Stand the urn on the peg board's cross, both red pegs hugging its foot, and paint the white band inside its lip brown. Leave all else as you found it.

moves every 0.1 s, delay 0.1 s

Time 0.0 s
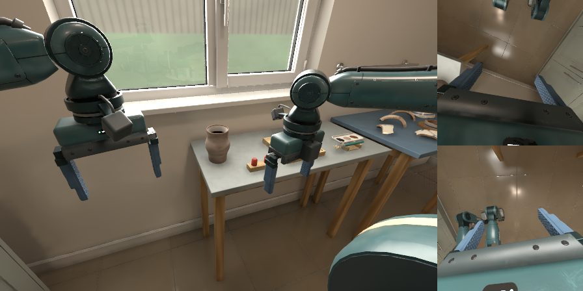C529 R542574335500600501587499550110e609517301 L457558314500600501413501450110e407513260 E471530

hold
R500497500 L500497500
R500490500e500491500 L500490500e500491500
R500482500e500482500 L500482500e500482500
R500476500e500476500 L500476500e500476500
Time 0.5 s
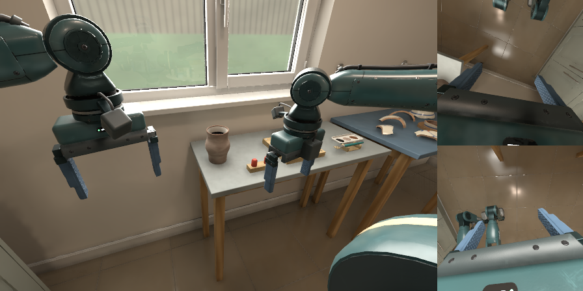C530 R542574335500600501587499550110e609518300 L457557314500600501413501450110e407514259 E471530

R500474500e500476499 L500474500e501476500
R500475500e500477499 L500475500e501477500
R500479500e500479500 L500479500e500479500
R500487500e500482501 L500486500e498482500
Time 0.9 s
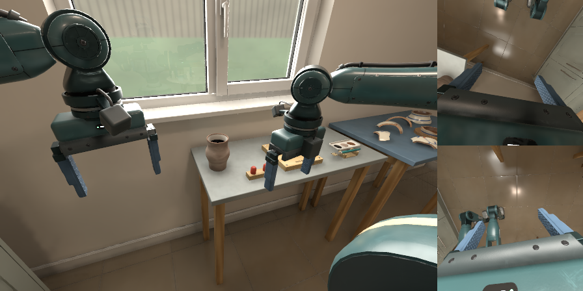C529 R542572335500600501587499550110e609517300 L457556314500600501413501450110e407514260 E471530

R500495500
hold
hold
hold
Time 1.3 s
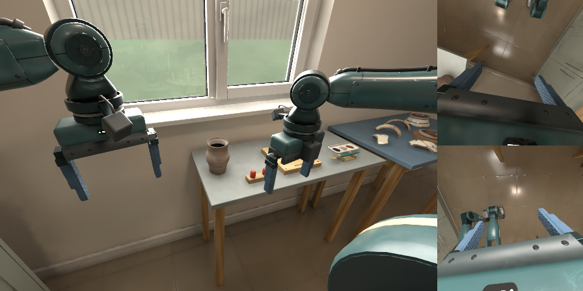C529 R542574335500600501587500549110e609517300 L457558314500600501413500450110e407513260 E471530

hold
hold
B501498500
B502496499
B503493499
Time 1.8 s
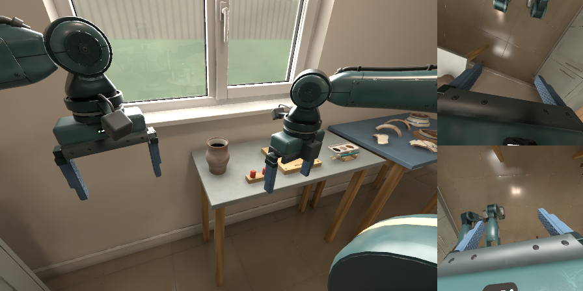C529 R542574335500600501587499549110e609517301 L457557314500600501413501450110e407513260 E471530

B504491498
B505488498
B507486497
B508484497
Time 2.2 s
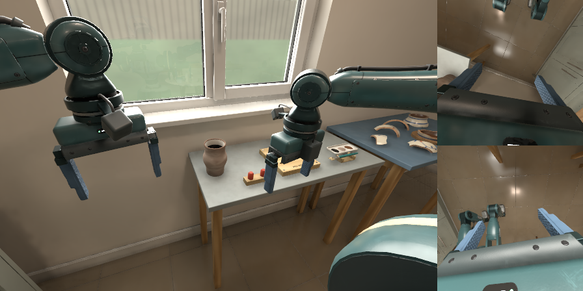C529 R542574335500600501587499549110e609517301 L457557314500600501413501450110e407513260 E471530

B509481497
B510479497
B511476496
B511475495
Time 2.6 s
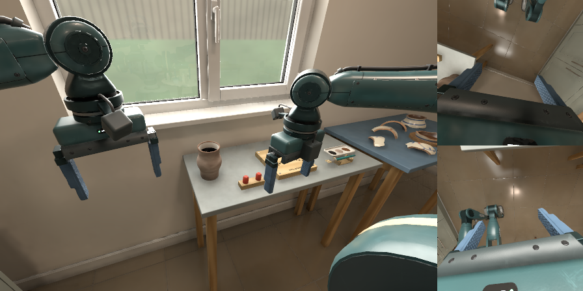C529 R542574335500600501587499549110e609517301 L457557314500600501413501450110e407513260 E471530

B512473495
B514471495
B515468494
B515467494
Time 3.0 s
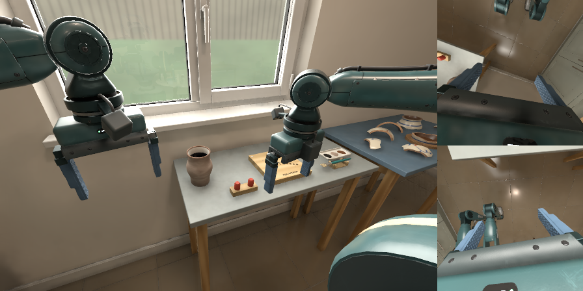C529 R542574336500600501587499550110e609517301 L457557314500600501413501450110e407513260 E471530

B515465494
B516465494
B517463493
B518462493
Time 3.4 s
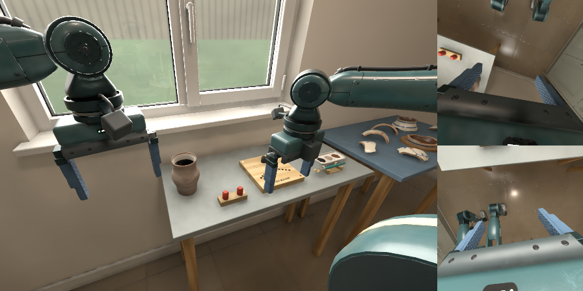C529 R542574335500600501587499550110e609517301 L457557314500600501413501450110e407513260 E471530

B518461493
B518461493
B518460493
B519460493
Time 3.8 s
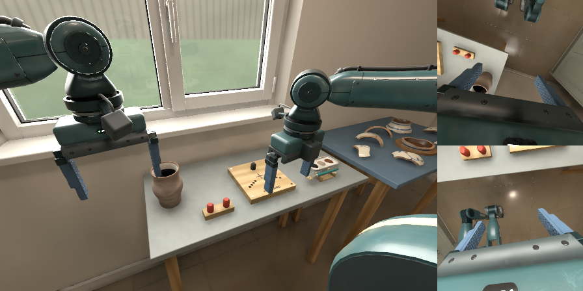C529 R542574335500600501587499550110e609517300 L457557314500600501413501450110e407513260 E471530

B519459493
B519458493
B519458493
B519459492
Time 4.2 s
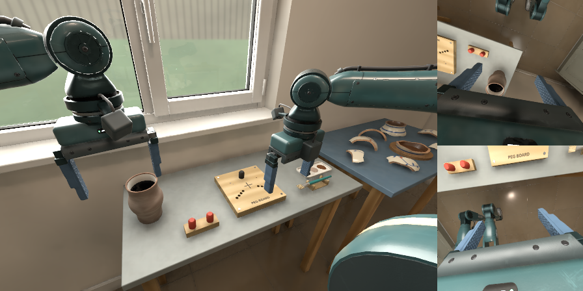C529 R542574335500600501587499549110e609517300 L457557314500600501413501450110e407513260 E471530

B519459492
B519459493
B518460493
B517461493
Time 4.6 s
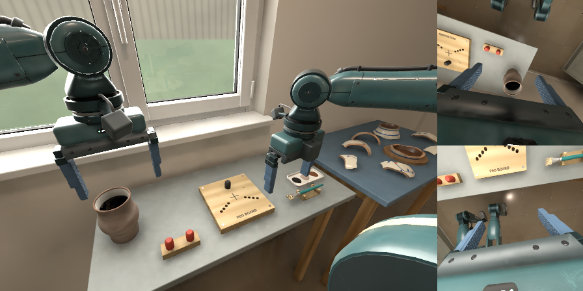C529 R542574335500600501587499549110e609517300 L457557314500600501413500450110e407513259 E471530

B517462493
B517463494
B517464494
B516466494
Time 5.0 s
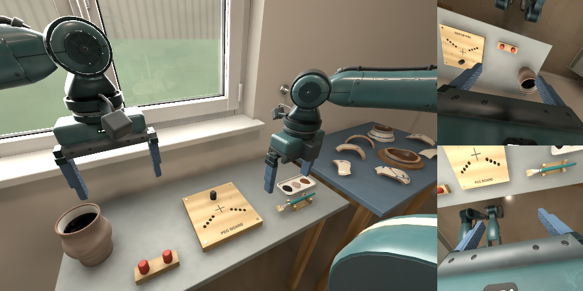C529 R542574335500600501587499550110e609517300 L457557314500600501413500450110e407513260 E471530

B515467494
B515468494
B514470495
B513472495
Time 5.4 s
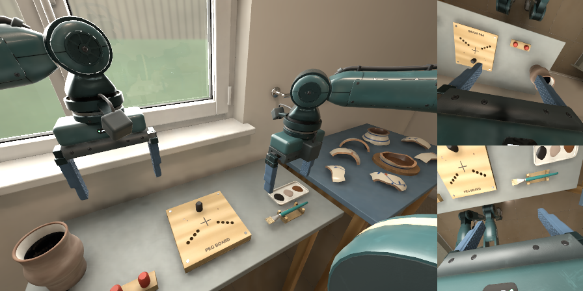C529 R542574335500600501587499550110e610517302 L457557314500600501413501450110e408513261 E471530

B512475495
B511477495
B510478496
B509480497
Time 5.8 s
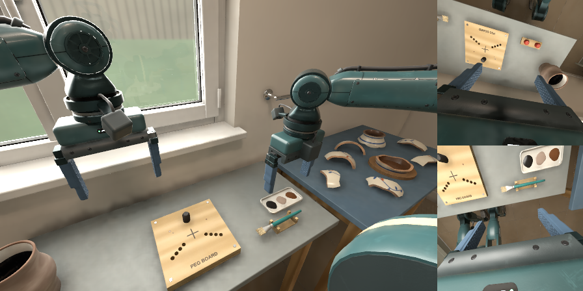C529 R542574335500600501587499550110e609517300 L457557314500600501413500450110e407513260 E471530

B508483497
B506486498
B505488498
B504490498
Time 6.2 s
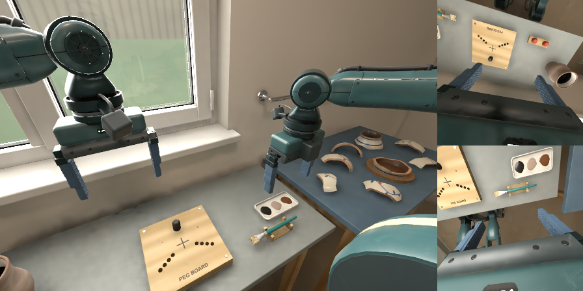C530 R542574335500600501587499550110e609517300 L457557314500600501413500450110e407513259 E471530

B504493498
B502496499
hold
hold
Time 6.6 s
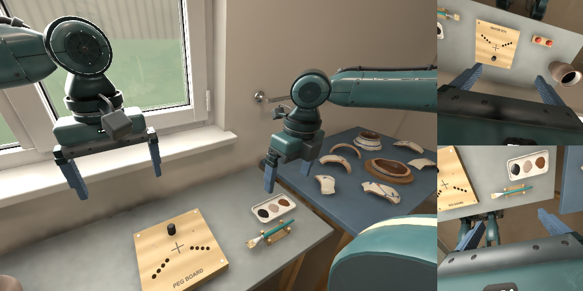C530 R542574335500600501587500550110e609517300 L457557314500600501413500450110e407513260 E471530

hold
hold
E501501
E517506
E545516
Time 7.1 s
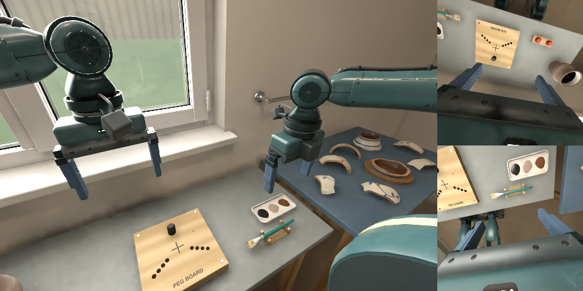C529 R542574335500600501587499549110e609517300 L457557314500600501413501450110e407513260 E471530

E577526
E597533
E597534
E574526
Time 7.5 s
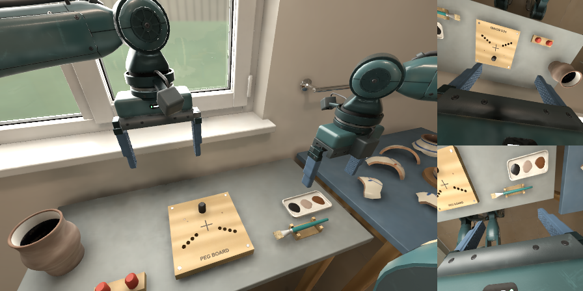C533 R562573326500600501595499532110e621515278 L475556322500600501405501468110e415512278 E482534

hold
hold
hold
hold
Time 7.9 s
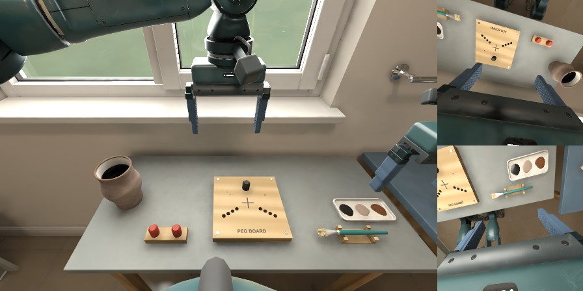C540 R589570304501600501600499501110e631513241 L505553326501600500400501498110e434509303 E500540

hold
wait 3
R501500500500501500500
R502500500500503501500
R504501499500505502500e502505495
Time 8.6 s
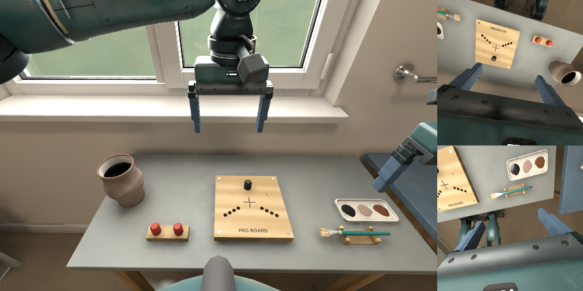C540 R590570303500600501600500500110e631513240 L506553326501600500400501499110e435509303 E500540

R506501499500507503500e503506493
R507501499500508504500e503508492
R508502499499510505500e504510492
R508503499499511506500e504512492
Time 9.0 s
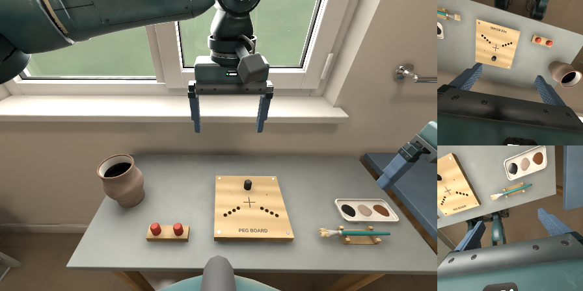C540 R593570303495600501599505489110e632515237 L506553326501600500400501499110e435509303 E500540

R507504499499512507500
R507505499498513507500
R506506500497513508500e505519494
R504507501497513509500e505522496
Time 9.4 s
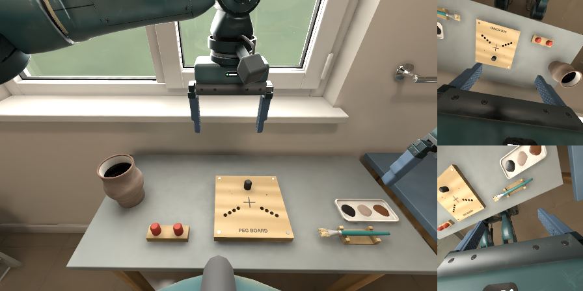C540 R596572302485599500595514471110e634521234 L506553326501600500400501499110e435509303 E500540

R501509502497513510500e504521498
R499509503496512509500e504521500
R497509504495511509500e503521505
R495509505495510509500e503521506
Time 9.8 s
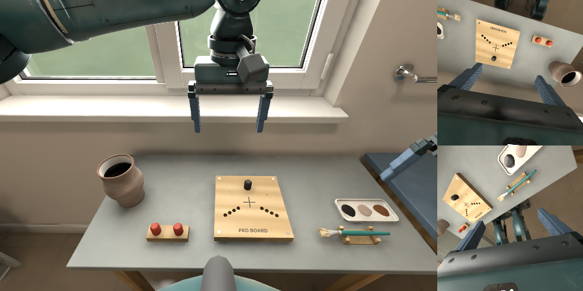C540 R596576303471596499585525454110e636530233 L506553326501600500400501499110e435509303 E500540

R493509506494509509500e502519509
R490507508494508508500e502517512
R489507508494507507500
R489506509494506506500
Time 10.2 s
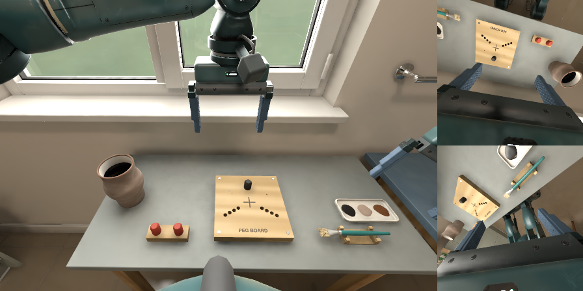C540 R593579306459591495574531441110e636538236 L506553326501600500400501499110e435509303 E500540

R489505509493505504500e499511518 Le500501500
R488503509493504503500e499508519
R488501510493504502500e498503519 Le500500500
R489502510494503501500e498502518
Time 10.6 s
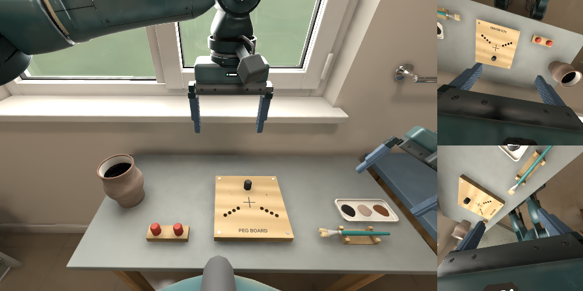C540 R589581309453588491569529434110e636543243 L506553326500600500400500499110e435509303 E500540

R492500509495503500500e498499516
R493500507495503500500e498498515
R494499506495502499500e497496512 Le500501500
R496499505496502499500e499497511
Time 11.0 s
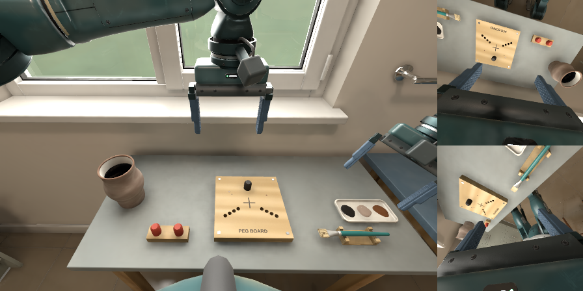C540 R584582313452586485565523428110e635543250 L506554326501600500400501499110e435509303 E500540

R497498505497502499500e499497509
R498499503498501498500e498495507 Le500500500
R498499503498501498500
hold
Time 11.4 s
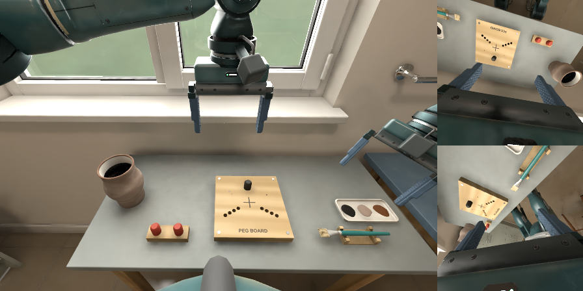C540 R583581315454587482564519425110e634541254 L506553326501600500400501499110e435509303 E500540

hold
hold
R500508500500500500475 L494511496500501500493
R500517500500500500460 L486522492500502500481
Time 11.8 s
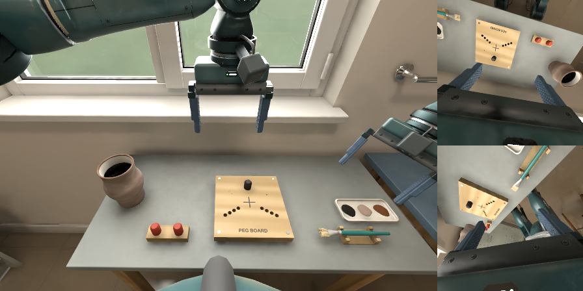C540 R583581315454587482564518425110e634541255 L506553326501600500400501499110e435509303 E500540

R500519500 L479533488500503500500
R500514500 L476539486500504500482e471517500
R500508500 L474543485499505500500e471517498
L473543485499505500484
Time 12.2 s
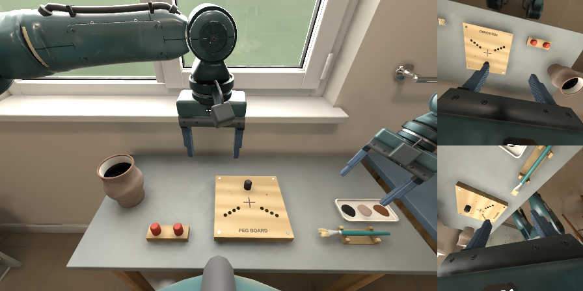C540 R583588315454587481564518425076e634542255 L497568321501600501400500504078e425515304 E500540

L473543484500504500500
L474543484500504500484
L474543484499504500500
L474543485499505500485
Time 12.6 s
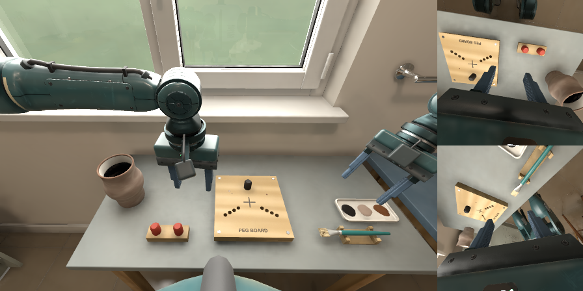C540 R583588315454587482564518425070e634542255 L486586314500600500401500510054e413523302 E500540

L476543486500504500500
L478543487500504500497e483519493
L486537491
L493528496
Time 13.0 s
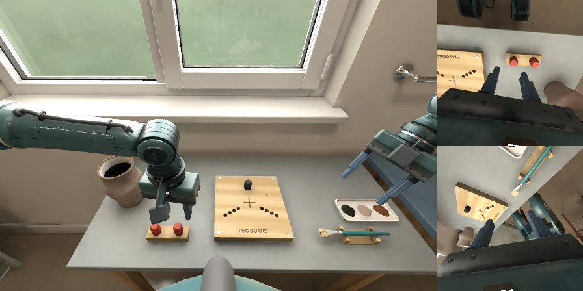C540 R583588316454587482564518425070e634542255 L476605309500600500401500516042e404534299 E500540

L498516499
L499505500
L500500500
hold
L500501500500500500497
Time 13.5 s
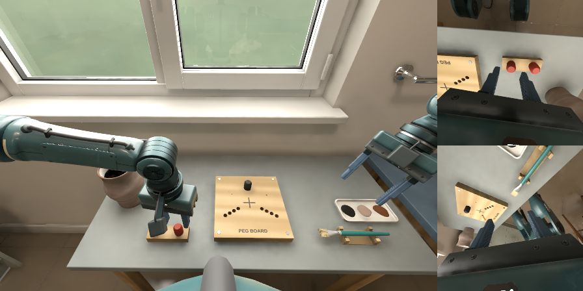C540 R583589315454587482564518425070e634542255 L475611308500600500401500516042e403537299 E500540

L499510501
L498520503500500500495
L498523502
L499521502
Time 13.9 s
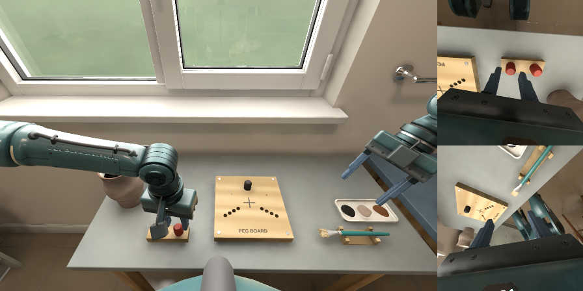C540 R583588315454587482564518425070e634542255 L474617309500600500401500516036e403540299 E500540

L500518501
L500516500
L500510500
L500503500500500500497
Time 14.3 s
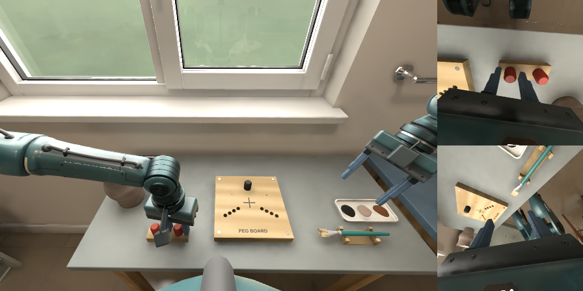C540 R583588315454587482564518425070e634542255 L474624309500600500401500516036e404544299 E500540

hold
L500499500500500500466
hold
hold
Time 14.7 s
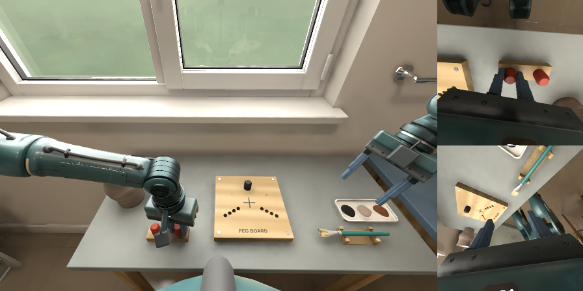C540 R583588315454587482564518425070e634542255 L474624309500600500401500516023e404545299 E500540

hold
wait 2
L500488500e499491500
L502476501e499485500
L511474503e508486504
